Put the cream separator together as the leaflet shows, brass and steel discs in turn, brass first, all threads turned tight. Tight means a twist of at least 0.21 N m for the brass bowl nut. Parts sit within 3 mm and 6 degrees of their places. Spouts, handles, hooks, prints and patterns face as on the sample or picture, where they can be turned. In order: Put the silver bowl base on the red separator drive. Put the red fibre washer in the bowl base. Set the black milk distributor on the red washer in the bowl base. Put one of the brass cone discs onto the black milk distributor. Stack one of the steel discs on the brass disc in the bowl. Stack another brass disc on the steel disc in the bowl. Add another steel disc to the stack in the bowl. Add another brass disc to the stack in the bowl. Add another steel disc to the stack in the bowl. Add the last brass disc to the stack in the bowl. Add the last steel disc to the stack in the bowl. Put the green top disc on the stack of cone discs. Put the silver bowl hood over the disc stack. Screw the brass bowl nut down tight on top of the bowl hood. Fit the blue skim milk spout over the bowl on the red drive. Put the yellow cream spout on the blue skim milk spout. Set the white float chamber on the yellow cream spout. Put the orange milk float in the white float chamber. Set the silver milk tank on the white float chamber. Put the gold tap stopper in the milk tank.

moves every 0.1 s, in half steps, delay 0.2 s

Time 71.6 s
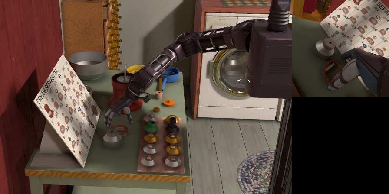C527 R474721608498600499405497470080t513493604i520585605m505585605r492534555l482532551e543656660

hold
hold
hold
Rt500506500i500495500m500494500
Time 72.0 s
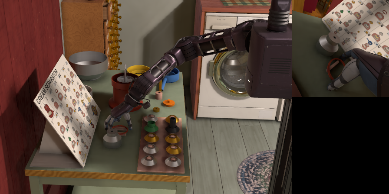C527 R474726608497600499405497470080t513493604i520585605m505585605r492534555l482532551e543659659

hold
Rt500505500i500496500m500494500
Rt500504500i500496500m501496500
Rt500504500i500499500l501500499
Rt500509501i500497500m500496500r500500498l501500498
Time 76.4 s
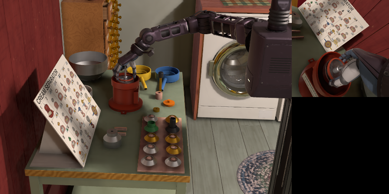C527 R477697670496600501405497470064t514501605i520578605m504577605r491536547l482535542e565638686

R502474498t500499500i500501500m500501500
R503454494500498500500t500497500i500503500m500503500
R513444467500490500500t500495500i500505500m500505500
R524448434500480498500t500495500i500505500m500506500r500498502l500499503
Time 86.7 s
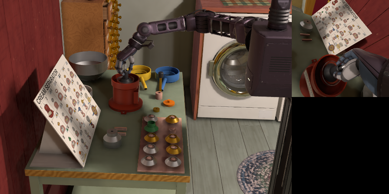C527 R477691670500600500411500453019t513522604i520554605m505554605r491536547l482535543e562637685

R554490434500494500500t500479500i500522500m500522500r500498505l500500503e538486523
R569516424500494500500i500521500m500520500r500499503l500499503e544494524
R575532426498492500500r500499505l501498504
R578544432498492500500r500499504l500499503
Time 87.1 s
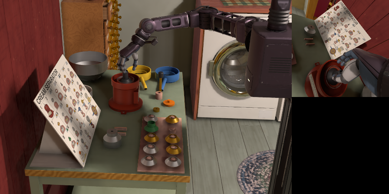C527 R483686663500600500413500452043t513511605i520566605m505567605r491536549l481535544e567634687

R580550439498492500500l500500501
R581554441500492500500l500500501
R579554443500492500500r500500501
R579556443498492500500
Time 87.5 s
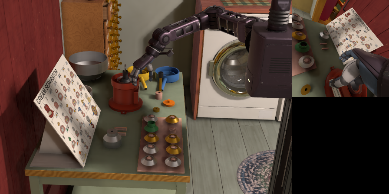C527 R498694649499600500415499447067t513499604i520579605m505579605r491534554l481534548e575635691

R577556444498492500500l501500501
R577556446500494500500
R575554448500494500500
R560544457500494500500r500500501
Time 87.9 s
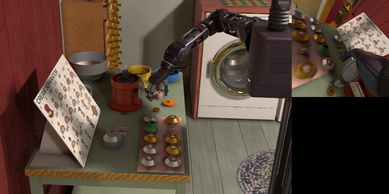C527 R515706638499600499418499442068t512499604i520579605m505579605r491534555l482533549e581638693

R541530467l500499501
R522516482500498500500
hold
hold
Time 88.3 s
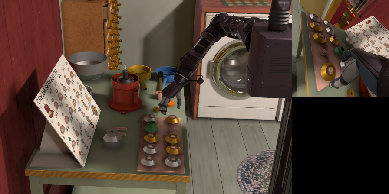C527 R527715629499600499420499440068t513499604i520579605m505579605r491534556l482533549e582643692

hold
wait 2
R498502498
hold
hold
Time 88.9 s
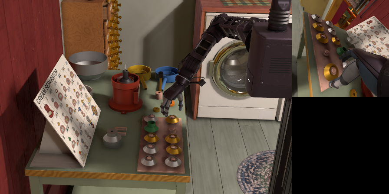C527 R528716628499600499421499439068t513499604i520579605m505579605r491534556l482532550e582644692

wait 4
R500518500
R500536500
R500542498
R502538498
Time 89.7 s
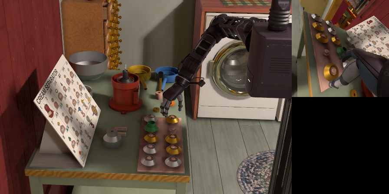C527 R528717628499600499421499439068t513499604i520579605m505579605r491534556l482532550e582645692

R502524498
hold
hold
hold
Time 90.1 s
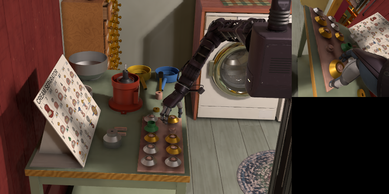C527 R528725628499600499421499439068t513499604i520579605m505579605r491534556l482532550e581649691

hold
Rt500505500i500494500m500495500
hold
Rt500505500i500494500m500495500
Rt500505500i500495500m500495500
Rt500503500i500498500m500499500r500500499
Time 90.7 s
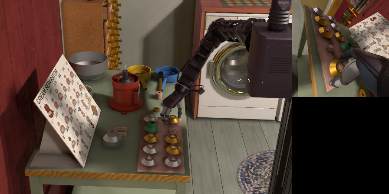C527 R528725628499600499421499439060t513503604i520575605m505576605r491534556l482532550e581649691

Rt500508500i500496500m500497500r500500498l500501499
R500496498t500510500i499495500m500496500r500500497l501500498
R500482498l501500498
R498464500t501509500i499494500m500495500r500500498l501500498
R489450507500502500500r500500498l501500498
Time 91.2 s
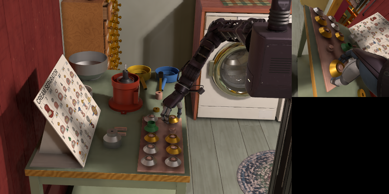C527 R528725628499600499421499439053t512507604i520572605m505572605r491534554l482533549e581649691

R479440516i500494500r500500498
R461432533500504500500r500500498l500500498
R446430546500506500500
R435430555500508500500t500510500r500500498l500500498
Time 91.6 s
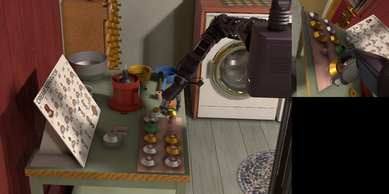C527 R526715630499600499420498440052t513506605i520571605m505572606r491534552l483533547e582643692

R433432556500508500500
R435434555500506500500r500501498l500501498e488474499
R433432556500506500500e486472499
R431432556500508500500e482478496
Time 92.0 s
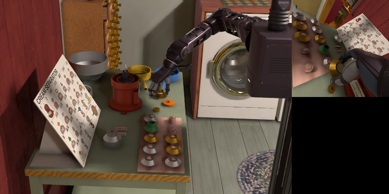C527 R513701641499600499417498444052t513506605i520571605m505572606r492534550l482533545e583637693

R431434556500508500500
R431438556502506500500r500501499l500501500
R429440558502506500500
R425452558500508500500
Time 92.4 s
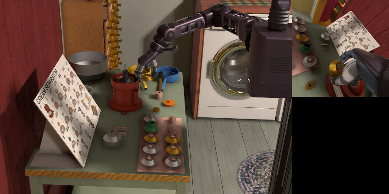C527 R499687653499600499415498448052t513506605i520571605m505572606r492534548l482534543e579632693

R425468556500508500500
R438492545
R455508530502504502500
R479512514
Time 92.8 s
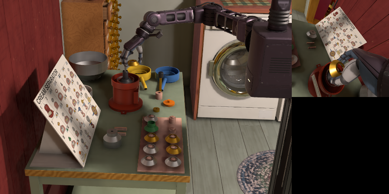C527 R483677666499600499412499452052t512506605i520571605m505572606r492535548l482535543e569631688

R496504504
hold
R502498498
hold
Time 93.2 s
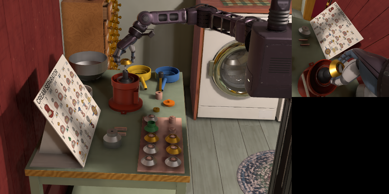C527 R477678670499600499411498453052t512506605i520571605m505572606r492535548l482535543e564632686

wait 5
R502496498
hold
hold
hold
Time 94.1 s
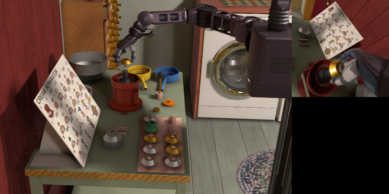C527 R477678670498600499411498454052t512506605i520571605m505572606r492535548l482535543e564632686

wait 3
R500520496
R501542494
R500556496
R502554498t502510499m500496499r500501499
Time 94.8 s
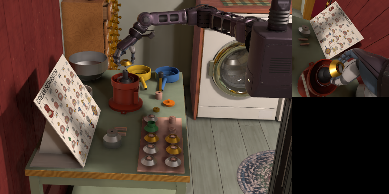C527 R477681670498600499411498454052t512506605i520571605m505572606r492535548l482535543e564632686

R502544498502500500500
R502530498
R502528498e496504498
R502530496
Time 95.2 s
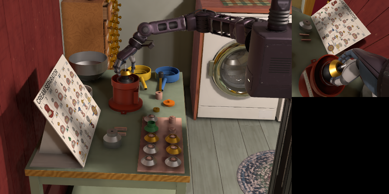C527 R477692670499600500411499454052t514506604i520571605m505571605r492536547l482535543e563637685

R500520498t499510500
hold
R502498498
hold
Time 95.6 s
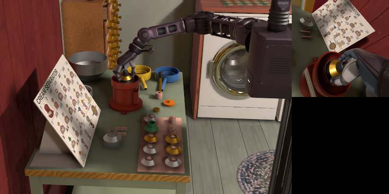C527 R477697670499600500411499454052t514506604i520571605m505571605r492536547l482535543e562638684

Rt500507500i499496500m500497500
Rt500502500i500499500m500499500
R502492498t500499500i500501500m500501500
R502474496t500497500i500503500m500503500
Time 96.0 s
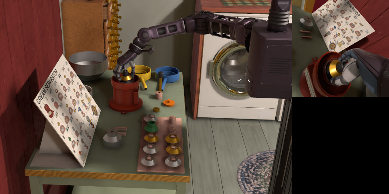C527 R477697670499600500411499454053t513506605i520571605m505572605r492536547l482535543e562638684

R505454490t500495500i500505500m500505500
R517446463t500493500i500507500m500507500r500499504l500500501
R532454434t500496500m500505500r500499503l501498505
R547486418r500498505
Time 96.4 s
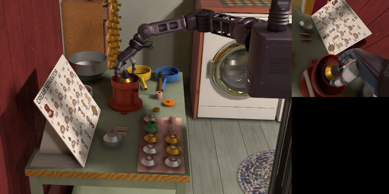C527 R478690669498600500411499454061t512502605i520576605m505576605r492536547l482535543e563636685

R556520412r500500503l500500502
R557548419r500501503l500500501
R554562428r500500502l500500501
R552570432
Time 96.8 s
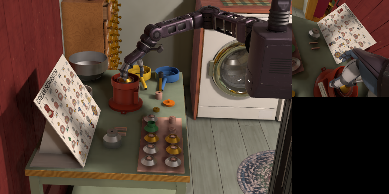C527 R487690652498600501411499454068t512499605i520580605m505580605r492535552l482533547e568634688

R552574434l500500501
R552574436498500500500r500500501l500500501
R549570438l500500501
R540556449r500499501e495528492
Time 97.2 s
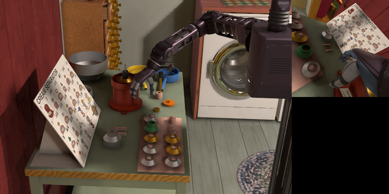C527 R498705638498600500411499454068t512499605i520580605m505580605r492535554l482533549e570639688

R529538462
R516518479
hold
hold
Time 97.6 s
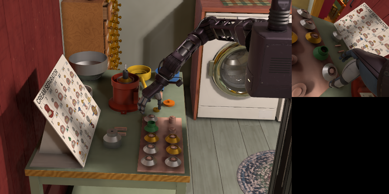C527 R506715629498600499411498454068t512499605i520580605m505580605r492534555l482533549e568645686

hold
hold
hold
R500502500
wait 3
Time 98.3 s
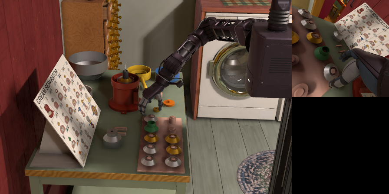C527 R506716629498600500411498454068t512499605i520580605m505580605r492534555l482533549e568646686

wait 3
R502516498
R502534498
R502542498
R502540500
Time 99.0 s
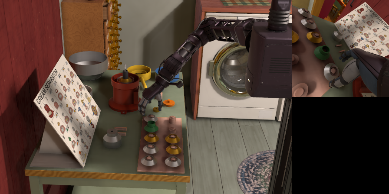C527 R506717629498600500411498454068t512499605i520580605m505580605r492534555l482533549e568647686

R502524500
R500508498
R500500498500500500500
hold
